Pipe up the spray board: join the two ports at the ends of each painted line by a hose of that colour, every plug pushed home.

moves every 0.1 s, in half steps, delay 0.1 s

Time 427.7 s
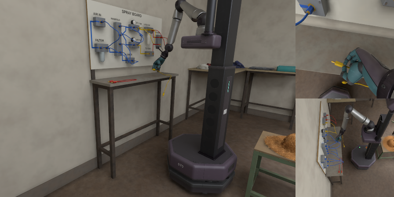C515 R520540652482587453442529576000t517536606i519553608m507545564r490543557l478541552e570404652

R454428378460522476500t501506497i501494497l500501499
R462416384461522478500t501506497i501494497m500500499
R474400395461524479500t501507496i501493496r499501499
R483386408459526480500t501508496i501492496e571460499
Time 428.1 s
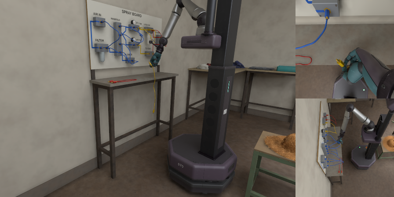C515 R511528630487575436459555573000t517536606i519552608m507545563r490543557l478542551e571397648

R492372427461528484500t502509495i502492495e589458499
R498364444461532486500t502510495i502491495e596458497
R503362461463534490500
R507362472463536491500
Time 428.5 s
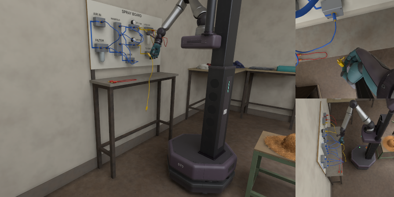C515 R509511619483564425475570566000t517536606i519551608m507545563r489543556l478542551e582389647

R511366482463536496500
R513370487462536500500
R514376491461536505500
R513380494462536507500e602482478
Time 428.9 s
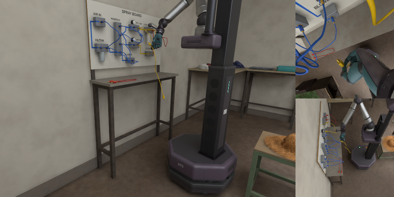C515 R510487614467548419491584553000t517536606i519551608m507545563r489543556l478542551e597382643

R513384495463536509500e602488476
R513386495462536511500
R513388495463534515500
R511394496462534517500
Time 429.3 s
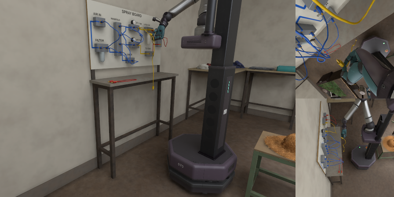C515 R511468613449530419496593537000t517536606i519551608m507545563r489543556l478542551e613379638

R510412499461530516500
R509436501458526512500
R505474502455522509500
R503506503451520504500
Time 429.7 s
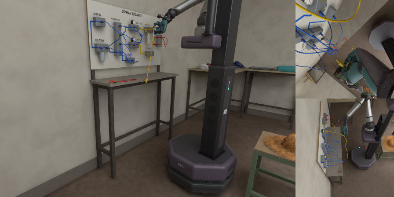C515 R512454614435509425493598517000t517536606i519551608m507545563r489543556l478542551e626380636

R501530504449516500500
R499540503449516499500e513588576
R499542503451514498500
R498544501451516498500
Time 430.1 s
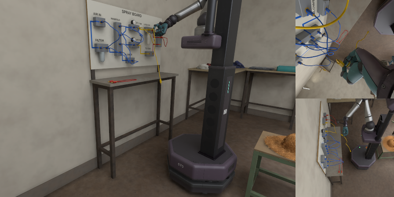C515 R511457615428489432493599491000t517536607i519551608m507545563r489543556l478542551e630391645

R500546500451516498500t501509495i502492495
R499548498451516498500t501507497i501495497
R498550501451518498500t501506498
R498552501452518495500
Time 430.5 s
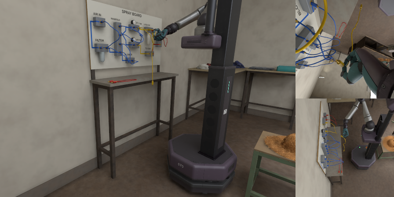C515 R511464616422472444492593465000t517536607i519551608m507545563r489543556l478542551e632406655

R498552501452520495500
R498554501454520495500m500500501
R497564503458518493500
R492578509464514493500
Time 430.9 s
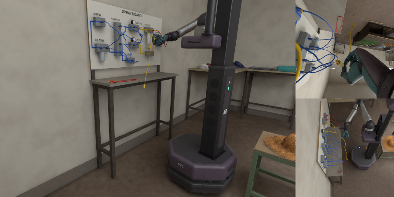C515 R510472617416462461489581443000t517536607i519551608m507545563r489543556l478542551e634422661

R484596527477510493500e484598522
R471604546490506495500
R458588574504504499500
R446560597516504505500
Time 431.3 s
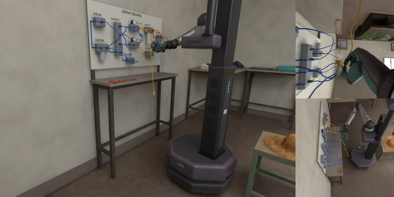C515 R507486622413460471488574434000t517536607i519551608m507545564r489543556l478542551e632438665

R440518614527506512500t501506497
R439486618533506516500i501495497
R443464612532506519500r500499501e465496508
R448456600530506519500
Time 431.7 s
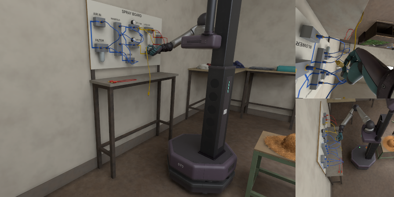C515 R498490639415459467482581445000t517536607i519551608m507545564r489543556l478542551e624441668

R456460583525504517500
R466464562521504512500
R479476539
hold
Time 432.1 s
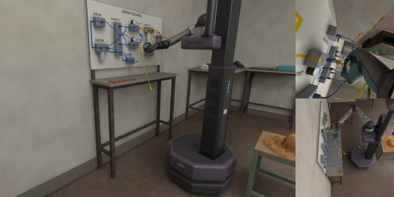C515 R491484652418456463474586456000t517536607i519551608m507545564r490542557l478542551e620440668

hold
R501498502501502502500
hold
hold
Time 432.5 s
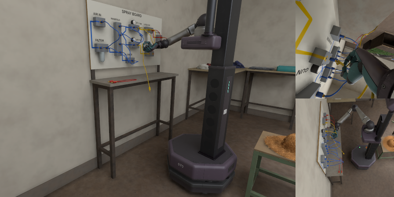C515 R490483654418456463473587458000t517536607i519551608m507545564r490542557l478542551e619440669

hold
hold
hold
hold
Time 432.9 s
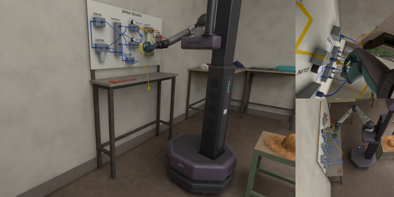C515 R490483654418456463472587458000t517536607i519551608m507545564r490542557l478542551e619440669

hold
hold
hold
hold
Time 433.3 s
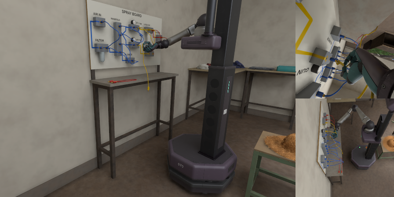C515 R490483654418456463472587458000t517536607i519551608m507545564r490542557l478542551e619440669

hold
hold
hold
hold
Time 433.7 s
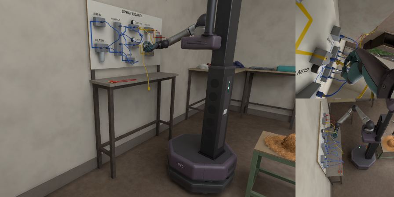C515 R490483654418456463472587458000t517536607i519551608m507545564r490542557l478542551e619440669

hold
hold
hold
hold
